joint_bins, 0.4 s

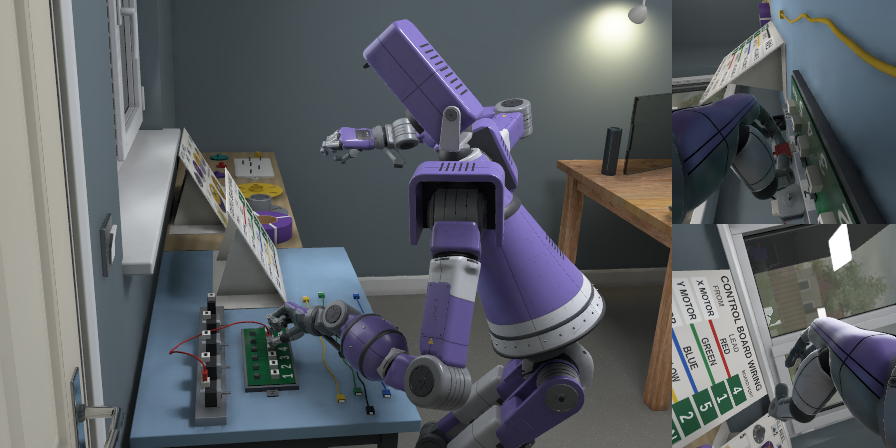R joints 89 116 -69 125 44 2 11, 469 -425 337, 77 -23 -59, 57 67 48, 13, tips 17 27 106, 17 67 108, 7 43 75, -10 40 66. L joints 24 34 -34 122 -14 -32 -24, 480 106 43, 83 23 -50, -34 93 -13, 3, tips 16 -34 106, 19 -58 108, 7 -45 62, -11 -43 56. Torso joints 402. Base. Camera 0 1576 843, 20 -92 -32, -97 -22 3

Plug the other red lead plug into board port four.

128 128 128 128 128 128 128 36 128 128 128 128 128 128 128 128 128 128 128 128 127 123 129 128 122 123 127 0 128 128 128 128 128 128 128 128 128 128 128 128 128 128 128 128
